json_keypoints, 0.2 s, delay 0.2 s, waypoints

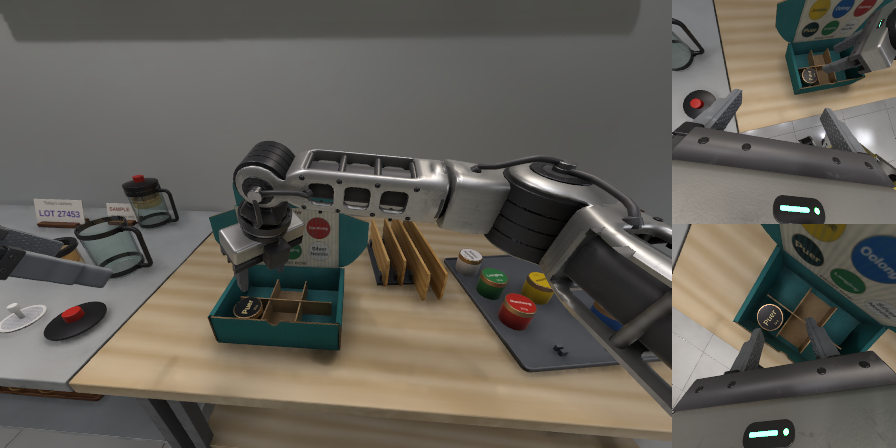R 473 106 129, 27 22 -94, 64 -76 0, 59. L 380 294 237, 55 -32 -77, -50 -86 0, 110. Base. Camera 131 -5 417, 87 -5 -49, -5 -100 0
{"right": {"points": [440.2, 78.8, 241.4, 447.4, 135.7, 128.9, 498.3, 75.4, 129.3]}, "left": {"points": [313.6, 333.0, 328.8, 347.5, 238.2, 236.7, 412.9, 350.5, 236.8]}, "base": [0.0, 0.0, 0.000]}

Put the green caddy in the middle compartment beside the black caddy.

{"right": {"points": [431.3, -19.1, 240.8, 443.4, 39.4, 128.8, 491.6, -28.0, 129.4]}, "left": {"points": [313.6, 332.7, 329.0, 347.7, 238.0, 236.9, 413.1, 350.3, 237.3]}}
